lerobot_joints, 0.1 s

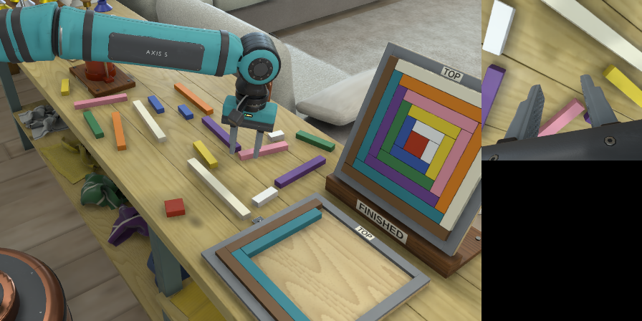R joints 21 17 85 2 84 -73, 757 -256 78, -10 7 -99, -78 61 12, 42. Base. Camera 329 -1047 719, 37 71 -60, 88 -47 -1
{"j1.pos": 20.7, "j2.pos": 17.1, "j3.pos": 85.0, "j4.pos": 1.6, "j5.pos": 84.2, "j6.pos": -73.0, "grip.pos": 39, "forward.pos": 0.0, "left.pos": 0.0, "turn_left.pos": 0.0}

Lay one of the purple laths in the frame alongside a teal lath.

{"j1.pos": 15.8, "j2.pos": 15.5, "j3.pos": 87.3, "j4.pos": 0.6, "j5.pos": 81.7, "j6.pos": -79.0, "grip.pos": 39, "forward.pos": -0.2, "left.pos": 0.2, "turn_left.pos": 0.0}
